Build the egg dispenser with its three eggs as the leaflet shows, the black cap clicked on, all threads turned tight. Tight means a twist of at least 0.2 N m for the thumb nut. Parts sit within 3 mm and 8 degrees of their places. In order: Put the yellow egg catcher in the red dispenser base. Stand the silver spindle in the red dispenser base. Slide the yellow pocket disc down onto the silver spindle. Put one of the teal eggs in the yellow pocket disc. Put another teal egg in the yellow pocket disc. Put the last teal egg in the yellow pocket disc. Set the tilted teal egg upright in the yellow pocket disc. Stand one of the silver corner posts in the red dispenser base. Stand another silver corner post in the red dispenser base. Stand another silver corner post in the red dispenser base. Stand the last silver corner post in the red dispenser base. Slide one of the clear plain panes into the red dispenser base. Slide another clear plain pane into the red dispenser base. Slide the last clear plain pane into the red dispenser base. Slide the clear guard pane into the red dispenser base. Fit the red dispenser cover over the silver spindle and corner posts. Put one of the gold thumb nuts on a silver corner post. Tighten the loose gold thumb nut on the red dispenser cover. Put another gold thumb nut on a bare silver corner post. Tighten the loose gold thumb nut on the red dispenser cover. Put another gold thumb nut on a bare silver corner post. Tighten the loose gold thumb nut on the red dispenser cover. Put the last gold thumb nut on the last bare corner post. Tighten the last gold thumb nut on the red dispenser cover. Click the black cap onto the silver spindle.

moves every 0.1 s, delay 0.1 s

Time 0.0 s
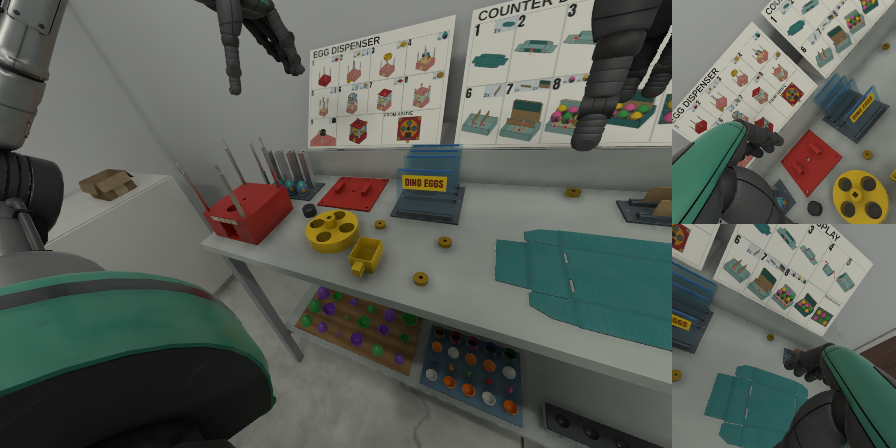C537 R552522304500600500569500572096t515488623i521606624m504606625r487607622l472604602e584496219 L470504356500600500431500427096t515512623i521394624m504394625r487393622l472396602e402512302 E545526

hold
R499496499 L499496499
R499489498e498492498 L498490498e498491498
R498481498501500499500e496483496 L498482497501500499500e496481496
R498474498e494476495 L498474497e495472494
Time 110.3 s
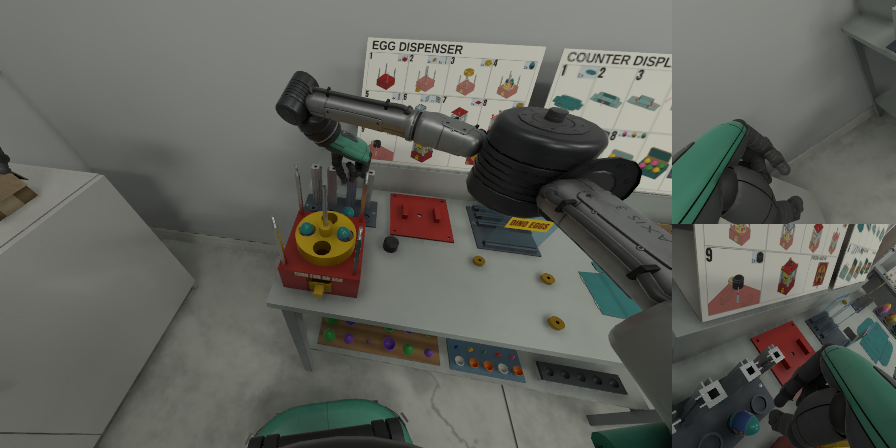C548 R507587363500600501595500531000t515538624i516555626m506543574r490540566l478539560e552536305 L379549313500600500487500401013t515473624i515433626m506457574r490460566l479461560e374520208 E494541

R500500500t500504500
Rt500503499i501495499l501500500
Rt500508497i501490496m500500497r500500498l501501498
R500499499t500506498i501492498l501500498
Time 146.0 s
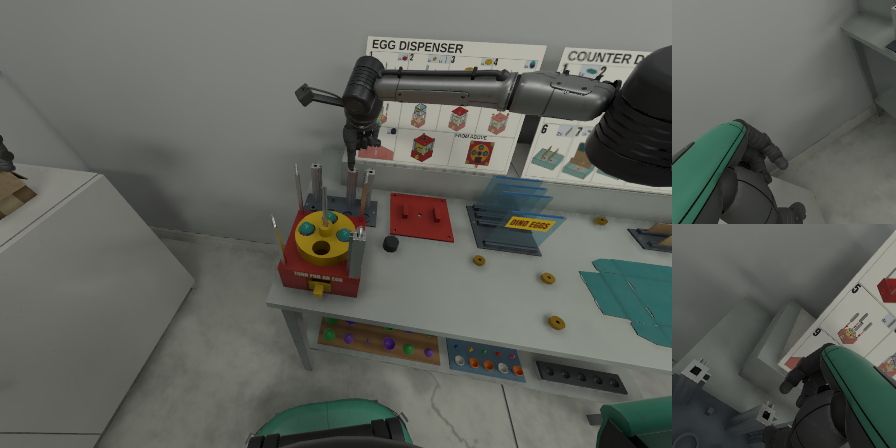C549 R509583377500600499514501599023t515521624i515573625m507543574r490540566l479539559e575521302 L379549313500600500487500401024t515480624i515426625m507457574r490460566l479461559e373529210 E494541

R500517499
R500521500
R501518500
R501511499 L500499500
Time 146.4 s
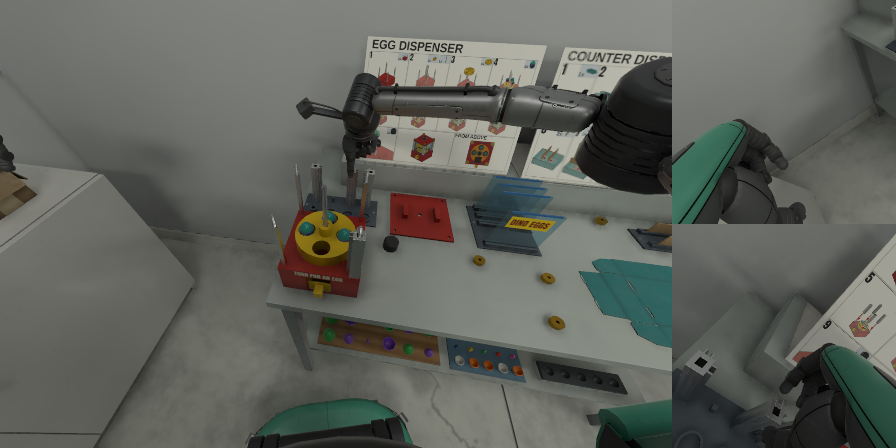C549 R509590376500600499514501599023t515521624i515573625m507543574r490540566l479539559e575524302 L379549313500600500487500401024t515480624i515426625m507457574r490460566l479461559e373529210 E494541

hold
hold
Rt500503500i500497500
Rt500505500i500495500
Rt500505500i500495500
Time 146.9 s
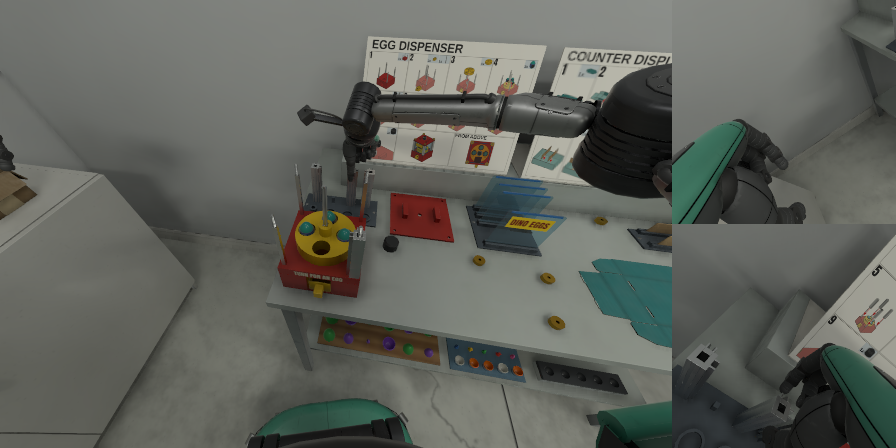C549 R509592376500600499514501599022t515521624i515573625m507543574r490540566l479539559e575525303 L379549313500600500487500401024t515480624i515426625m507457574r490460566l479461559e373529211 E494541

Rt500505500i500495500
Rt500504500i500495500
Rt500504500i500495500
Rt500504500i500497500
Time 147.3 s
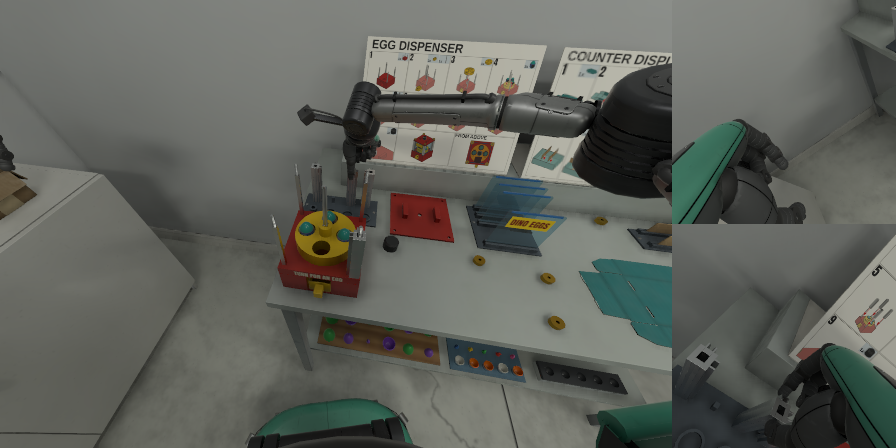C549 R509592376500600499514501599014t515527624i515568626m507543574r490540566l479539559e575525302 L379549313500600500487500401024t515480624i515426625m507457574r490460566l479461559e373529211 E494541

Rt501509497i501490497m500500499r500500499l500500499
Rt502519494i503480493m500500497r500500497l501500498
Rt503527489i505472488l501500497
Rm500500497r500500497
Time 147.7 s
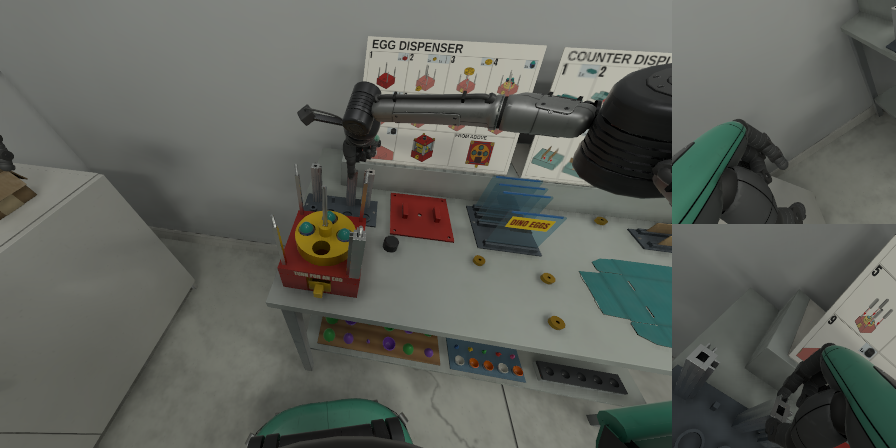C549 R509592376500600499514501599010t515529624i515564625m507543572r490540564l479539558e575525302 L379549313500600500487500401024t515480624i515426625m507457574r490460566l479461559e373529211 E494541

Rt502528489m500500497r500500497l501500497
Rt502527490m500500497r500500497
Rm500500497r500500497l500500498
Rm500500497r500500497l500500498
